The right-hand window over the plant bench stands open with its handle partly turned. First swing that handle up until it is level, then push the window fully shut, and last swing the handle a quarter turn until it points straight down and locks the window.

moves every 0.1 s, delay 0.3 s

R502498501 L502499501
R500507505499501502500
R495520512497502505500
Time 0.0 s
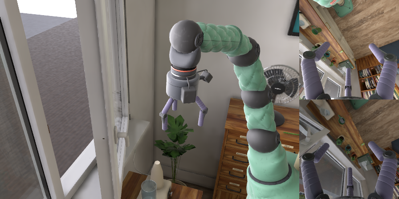C531 R520611402500600500594500466102e577581461 L617614349500600500594500466102e688579394

R490535521496502509500
R486544528495503514500
R484549531496503518500
R483550531497503521464
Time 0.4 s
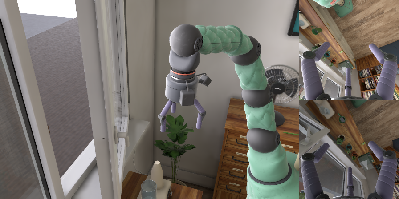C531 R518615404497600499594502465102e578581463 L617614349500600500594500466102e688579394

R484548530498504523500
R484545529498505523500
R485541528497507523500
R485539527495508522500
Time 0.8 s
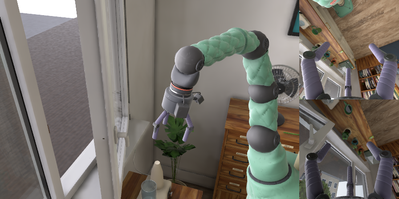C531 R511635415474596494589522461080e592581477 L617614350500600500594500466102e688579394

R486536526493510521500
R487535526490511519500
R488533525487511517500
R488532525485511514500
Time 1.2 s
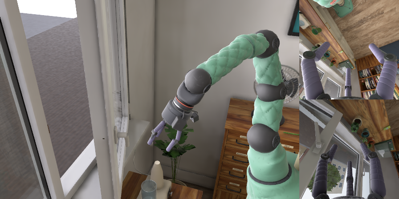C531 R505649425449586493577541451066e604583482 L617614349500600500594500466102e688579394

R488532525483511512500
R488531526481509510500
R488528525481507509500
R489522524483504509500
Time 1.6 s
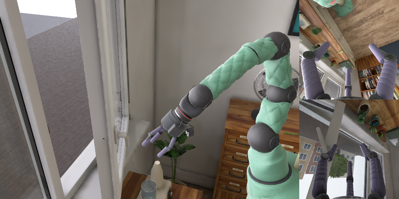C531 R501660432435576489563545437066e611583480 L617614349500600500594500466102e687579394

R489519523486502508500
R490518523487500510500
R489517523489499514500
R491513523491500519500e463506488
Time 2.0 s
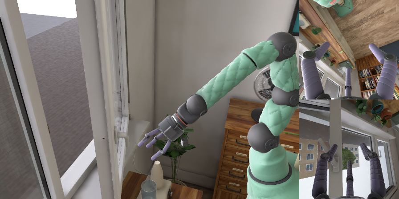C531 R497670439427565479554536424066e611581471 L617614349500600500594500466102e687579394

R492508522495503523500e464512494 L503498501
R494505521499507523500
R493502519501510523500
R495500517502513521500
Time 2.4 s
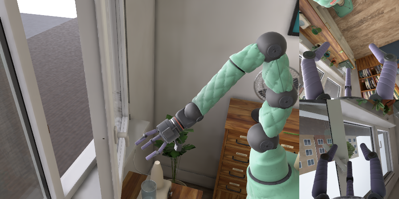C531 R492676446418549470549534420066e600579464 L617614349500600500594500466102e688579394

R496499516502515520500
R496497516502515518500
R497496514501514517500
R498496512501511515500
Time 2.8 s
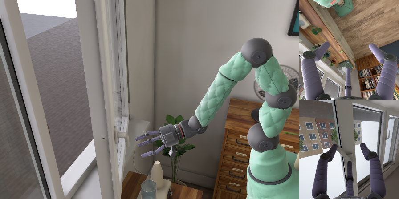C531 R490678452405526481529544415066e589584464 L617614349500600500594500466102e688579394

R499495509500508513500
R500496507500505510500
hold
R502498502
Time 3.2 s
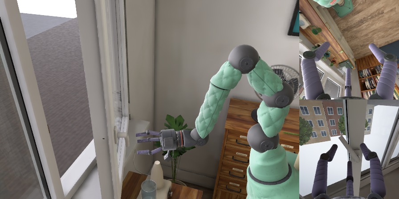C531 R488677457400507496507549413066e580590465 L617614349500600500594500466102e687579394

hold
hold
hold
hold
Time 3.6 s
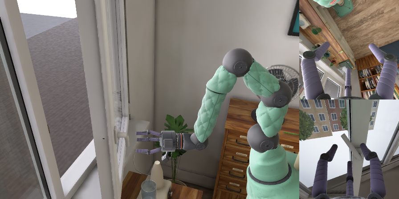C531 R488676458400500499501549413066e576593465 L617614349500600500594500466102e688579394

R502498501
R503497502
R503496502
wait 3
R491499501
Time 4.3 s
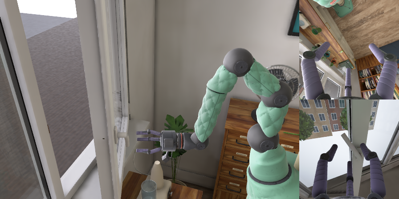C531 R488676458400500499501549413066e576593465 L617614349500600500594500466102e688579394

R481500502
R470501502
R466502502501500500460
R470500502501500500460
R479499502500500500460
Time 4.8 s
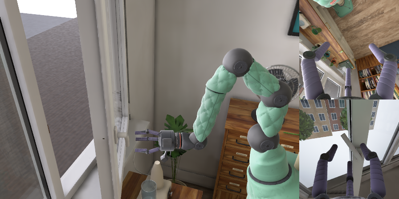C531 R484676458400500499501549413066e573594465 L617614349500600500594500466102e687579394

R490498501
R497498501
R500497501500500500460
R501498501500500500463
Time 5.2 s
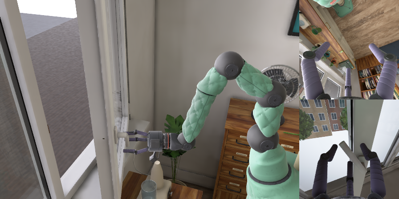C531 R474677459400500499501550413061e568596465 L616614349500600500594500466102e688579394

hold
hold
hold
hold
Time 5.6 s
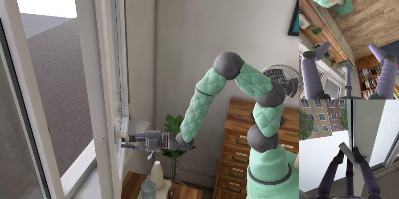C531 R473677459400500499501550413025e568596465 L617614349500600500594500466102e688579394

R502495504506500500500
R502492508513500500500
R502489512520500500500
R502485515526501501500
R501482518528501502500
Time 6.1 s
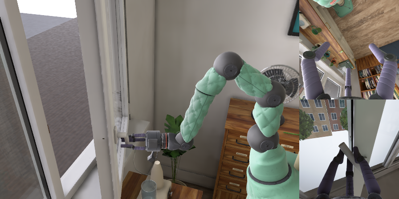C531 R473677459400500499501552415026e568596465 L617614349500600500594500466102e688579394

R501480519529501502500
R501478518529501502500 L503498503
R501477517529501502500
R501476515528501502500
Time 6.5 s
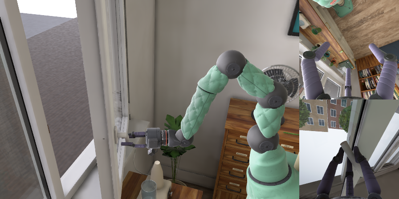C531 R473674462400501498502573431028e571594466 L617614349500600500594500466102e688579394

R501476514528501502500
R501475512528501502500
R501474511529501502500
R501474510529501502500
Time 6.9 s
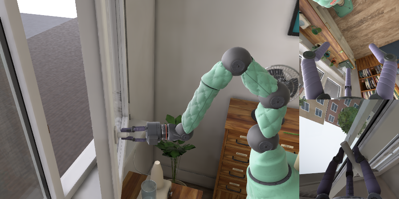C531 R473670465400502498502588452028e575592466 L617614349500600500594500466102e688579394

R501473508529501502500
R501473506529501502500
R501473505529500502500
R501474503527500502500
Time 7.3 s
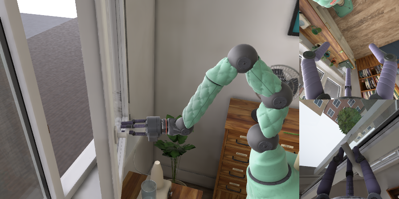C531 R473664467400502499502598482028e581589465 L617614349500600500594500466102e688579394

R501473502524500502500
R501476501520500503500
R501478501516500503500
R501481501512500503500
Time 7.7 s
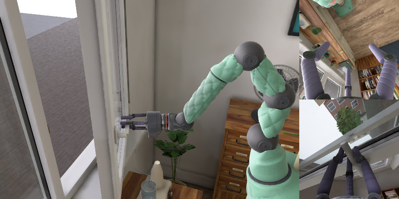C531 R473659468400502499502600508028e585586465 L617614349500600500594500466102e688579394

hold
hold
hold
R492483502503502503500
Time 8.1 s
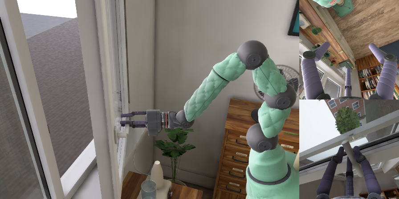C531 R473658467400503499503598518030e587586464 L616614349500600500594500466102e688579394

R481484502500504503500
R466486503498507504500
R454488504495509504500 L502499502
R445487506492511504500
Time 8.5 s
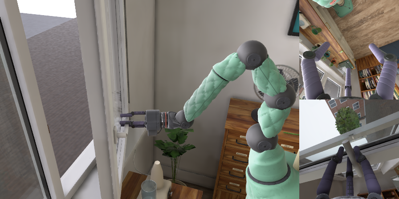C531 R471658467400503501503598519031e585586465 L617614349500600500594500466102e688579394

R441489508491512503500
R440491510490512503500
R441493512491512503500 L505498501
R448493512493511503500
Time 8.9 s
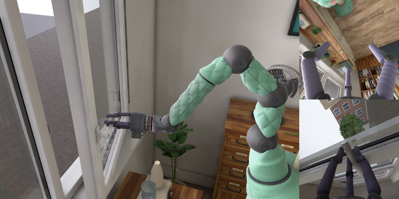C531 R455658468401501511502599512029e575590465 L616614349500600500594500466102e688579394

R456493512496510502500
R467492510498507501500
R476492508500505500500
R485492506500504500500
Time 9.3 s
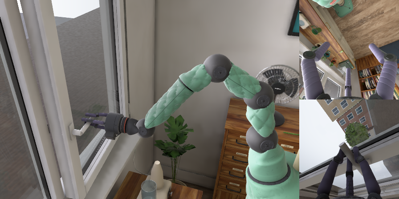C531 R431659472404500527500600501026e556599463 L616614349500600500594500466102e689579394

R490492505
R494494504500502501500
R496494503
R497494503
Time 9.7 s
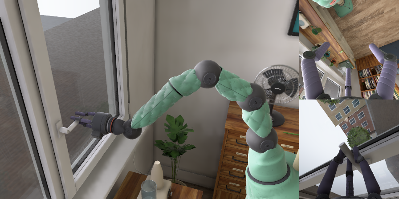C531 R423659474406501533501600500025e550603462 L617614349500600500594500466102e689579394

R496494503500501501500
hold
hold
hold
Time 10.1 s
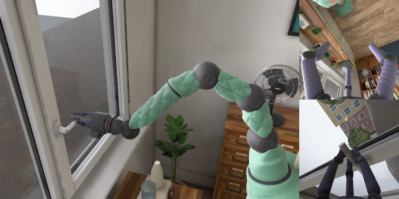C531 R423659474406501533501600500025e549604462 L617614349500600500594500466102e689579394

hold
hold
R496498503495501503500
R496502503490501505500
R495508502483501507500
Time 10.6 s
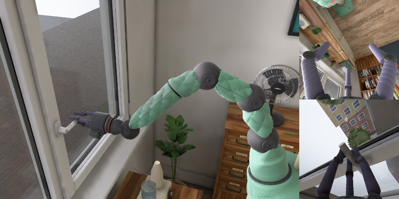C531 R423659474406501534501600500025e549604462 L617614349500600500594500466102e688579394

R495514502477500509500
R495520500473499509500
R495527499471499509500
R494531497470499509500
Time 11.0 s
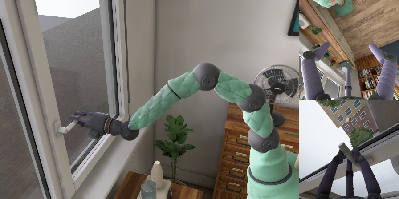C531 R422658474406498535494599490029e548606462 L617614349500600500594500466102e688579394

R493531495469499509500
R492530492470498509500
R491530490470498508500
R490529488470498508500
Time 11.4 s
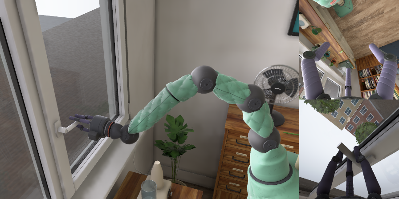C531 R422663474407497536484592464030e545609461 L618614349500600500594500466102e688579394

R490527486470497508500 L497499501
R489526484470497509500
R488524482471496509500
R487522480471496509500
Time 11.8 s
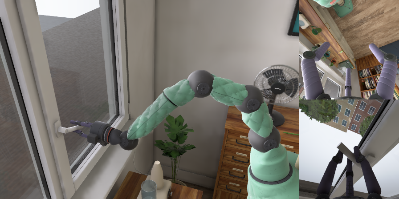C531 R422669472407498537475577441030e542613460 L618614350500600500594500466102e687579393

R487519478472496509500
R486517477472496510500
R485515475473496510500
R485512474473497510500
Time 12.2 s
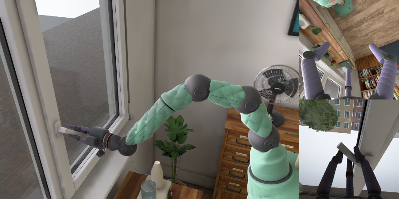C531 R420674469407499537468554422030e540616458 L618614350500600500594500466102e687579394

R485510473473497510500
R485507473474498510500
R485504473474498510500
R486502475477498509500
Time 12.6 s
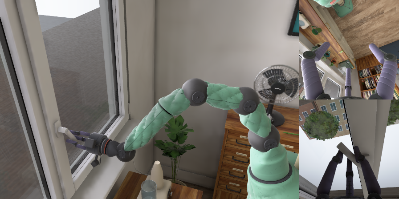C531 R419677465407500536465530411029e539619457 L618614350500600500594500466102e687579394

R487499478479498508500
R489498481484498507500
R490497484487498505500
R491496486491498504500
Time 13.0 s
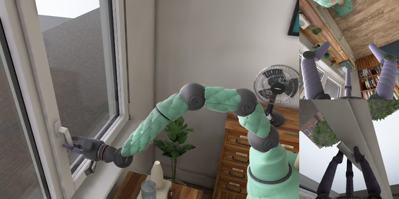C531 R416680458407500536464500407028e537622453 L617614350500600500594500466102e687579393

R491496488492499504500 L501499498
hold
hold
R492496489495498503500
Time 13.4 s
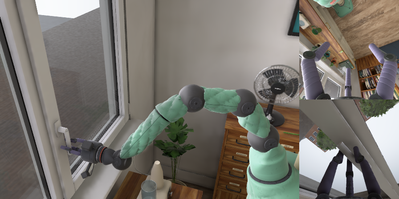C531 R416680457407501536464491407027e536623453 L617614350500600500594500466102e687579393

hold
L500500498
R492499490496498503510
R495499493501498501508
R497499497506498499516
R499502497507498498500
hold
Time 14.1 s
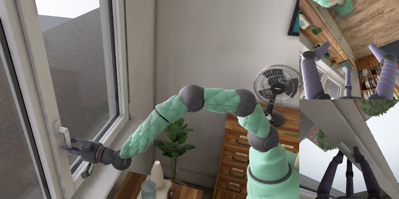C531 R416680457407501536464490407027e536623452 L617614350500600500594500466102e687579394

R502507497
hold
L503498501
hold
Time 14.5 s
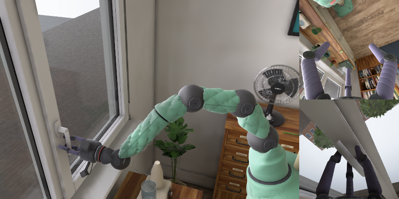C531 R414678456406498535465498406036e536622453 L617614349500600500594500466102e688579394

R504509498499499498500
R506507498500499498540
R515506496501499498540
R527501494502499499540
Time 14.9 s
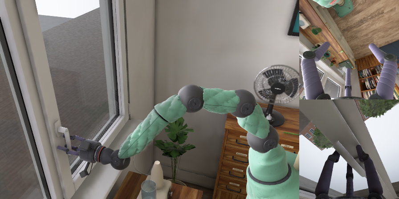C531 R414678456406498535465497406043e536622453 L617614349500600500594500466102e688579394

R543500488502499499535
R554499484
R561499480
R563500479
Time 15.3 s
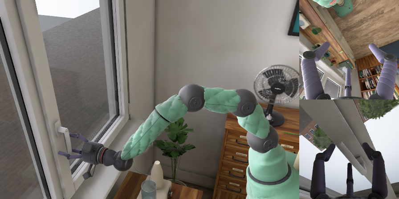C531 R418680455406500534466499406086e538621453 L617614349500600500594500466102e688579394

R558500480
R550500483
R537499488500501500500 L501499502
R525500493
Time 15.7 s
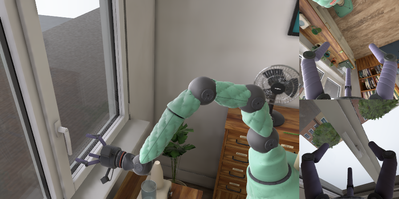C531 R437680448406500533467500406102e547613452 L617614349500600500594500466102e688579394

R514499497
hold
hold
hold
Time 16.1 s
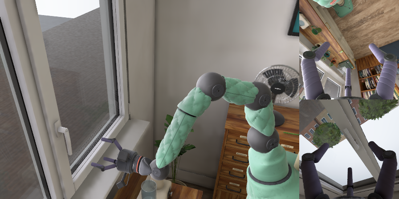C531 R451680443406500533467500406102e552609451 L617614349500600500594500466102e688579394

hold
hold
hold
hold
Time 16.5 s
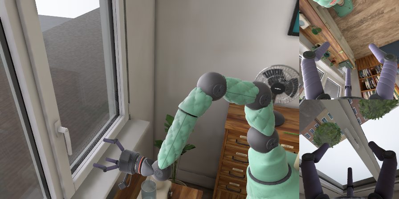C531 R452680443406500534466500406102e553609451 L617614349500600500594500466102e688579394

hold
hold
hold
hold
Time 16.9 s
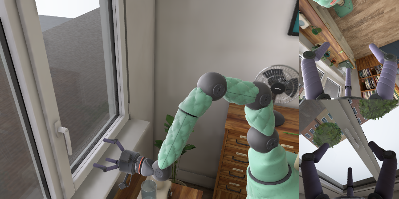C531 R452680443406500534466500406102e553609451 L617614349500600500594500466102e688579394

hold
hold
hold
hold
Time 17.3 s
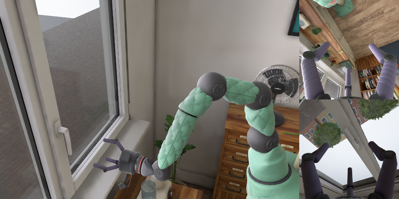C531 R452680443406500534466500406102e553609451 L617614349500600500594500466102e688579394

done
